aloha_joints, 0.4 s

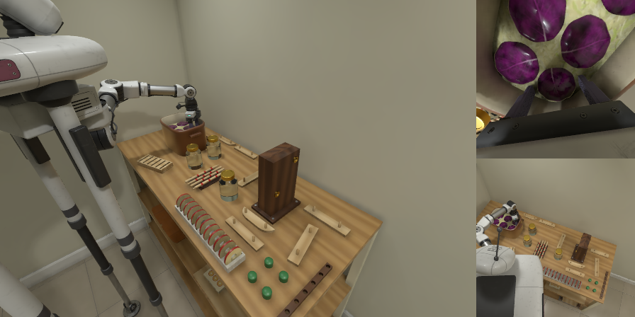R joints -46 101 101 88 78 79 -149, 805 32 924, -1 0 -100, 94 33 -1, 85. Torso joints 666. Base. Camera -151 -748 1456, 75 40 -53, 44 -90 -4
[-0.808, 1.759, 1.766, 1.537, 1.366, 1.387, -2.600, 0.78, 0.666, 0.000, 0.000, 0.000]

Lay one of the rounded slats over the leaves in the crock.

[-0.813, 1.827, 1.656, 1.509, 1.304, 1.507, -2.295, 0.78, 0.667, 0.000, 0.000, 0.000]
